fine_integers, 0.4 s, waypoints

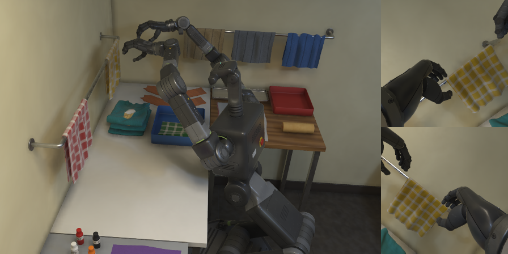R 663 -255 453, 53 43 -73, 56 46 68, 40, tips 15 20 124, 21 74 126, 4 74 125, -12 75 121, -28 77 110. L 611 -49 453, 67 11 -73, -73 -10 -68, 40, tips 15 -20 124, 21 -74 125, 4 -74 125, -12 -75 121, -28 -77 109. Base. Camera -366 1486 1246, 33 -77 -55, -91 -42 4
66349,-25491,45286,11380,24000,9419,3961,1506,1963,12441,2105,7425,12583,408,7422,12539,-1237,7512,12120,-2753,7699,10954,61145,-4908,45330,-18875,16319,-6284,3974,1488,-1954,12431,2109,-7420,12516,408,-7437,12506,-1240,-7461,12150,-2768,-7683,10928,0,0,0

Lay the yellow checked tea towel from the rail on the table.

74077,-23188,46907,12656,21738,10193,3979,1516,1942,12442,2102,7429,12581,410,7426,12536,-1235,7516,12116,-2748,7715,10953,66382,-3728,47018,-18611,14585,-6821,3996,1500,-1932,12432,2106,-7425,12514,411,-7441,12503,-1237,-7465,12146,-2762,-7701,10928,0,-10,-2
